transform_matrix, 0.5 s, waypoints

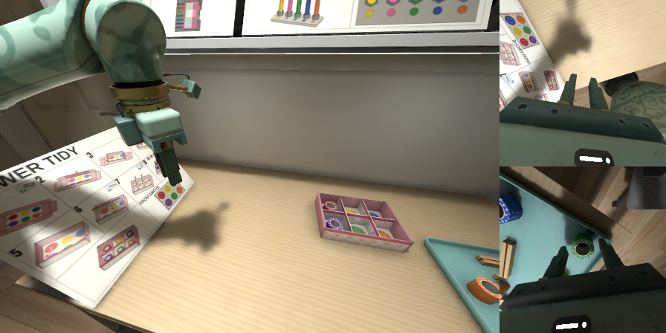R 338 -678 837, 1 0 -100, -74 -67 0, 58. L 440 213 1056, 1 -1 -100, -56 -83 0, 24. Base. Camera 224 18 1238, 82 17 -55, 21 -98 0
right matrix: 0.668 -0.744 0.008 0.338 -0.744 -0.668 -0.002 -0.678 0.007 -0.004 -1.000 0.837; gripper: 0.058
left matrix: 0.827 -0.562 0.012 0.440 -0.562 -0.827 -0.006 0.213 0.014 -0.002 -1.000 1.056; gripper: 0.024
base: 0.000 0.000 0.000

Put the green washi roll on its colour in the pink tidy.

right matrix: 0.668 -0.744 0.007 0.337 -0.744 -0.668 -0.002 -0.678 0.006 -0.004 -1.000 0.837; gripper: 0.000
left matrix: 0.827 -0.562 0.012 0.440 -0.562 -0.827 -0.006 0.213 0.013 -0.001 -1.000 1.056
